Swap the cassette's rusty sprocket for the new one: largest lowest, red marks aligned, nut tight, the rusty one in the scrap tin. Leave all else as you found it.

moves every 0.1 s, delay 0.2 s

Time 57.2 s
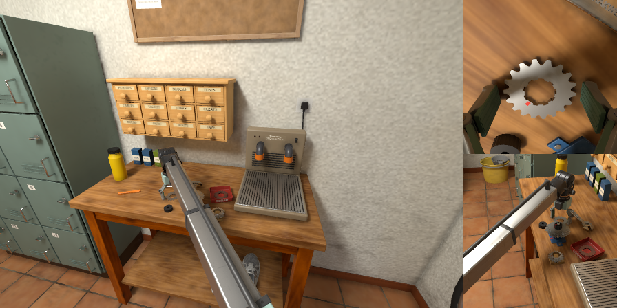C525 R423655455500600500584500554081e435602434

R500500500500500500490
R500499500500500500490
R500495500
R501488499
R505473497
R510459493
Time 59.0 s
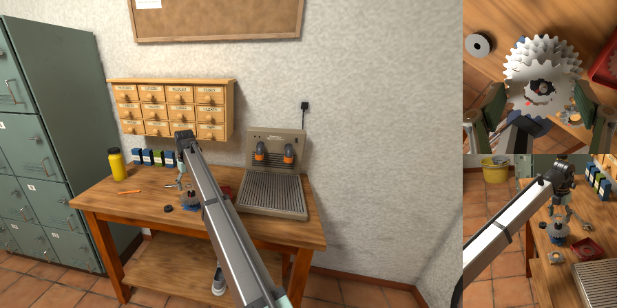C525 R450629437500600500584500554074e461579415

hold
R500509500
R500517500
R500520500
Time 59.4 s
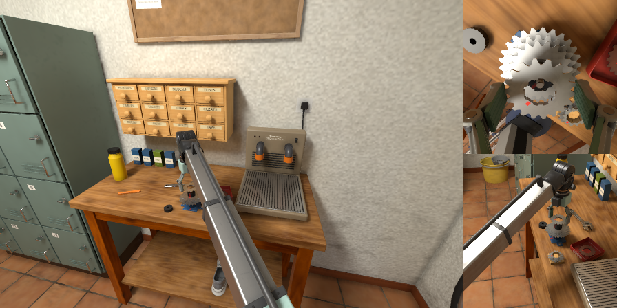C525 R451629436500600500584500554074e462579414

R500517500
R500517500
R500519500
R500515500
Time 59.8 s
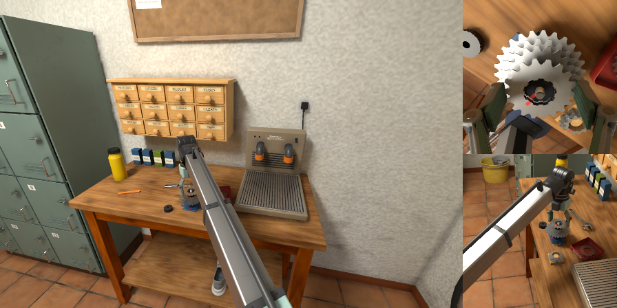C525 R451635436500600500584500554074e462584414

hold
hold
hold
R500501500500500500510
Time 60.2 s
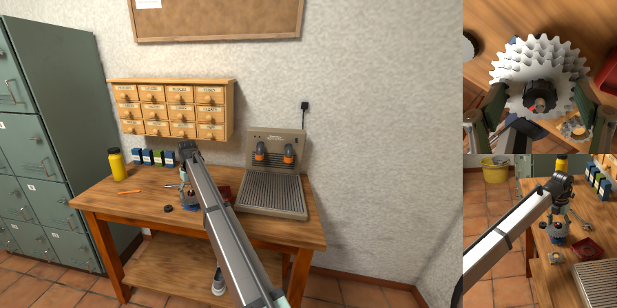C525 R451639436500600500584500554074e462588414

hold
hold
hold
R500498500
R500489500
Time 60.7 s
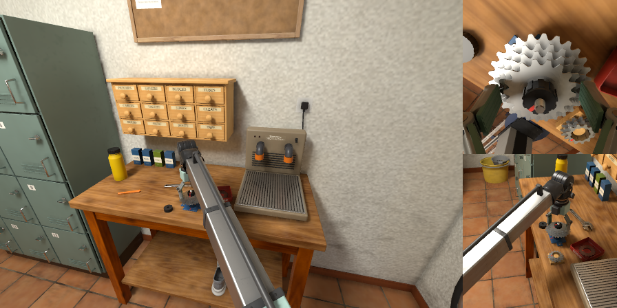C525 R451639436500600500584500554084e462589414

R503478499
R515470490504500501500
R531470479509500503500
R546482467512500504500
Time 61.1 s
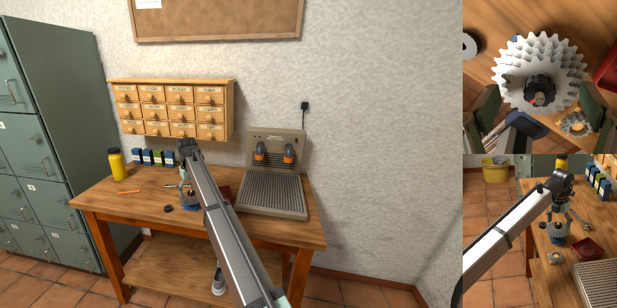C525 R452637436500600500584500554084e462586414

R554495460514500505500
R558508458514500505500
R558514459514500505500
R554516462513500504500
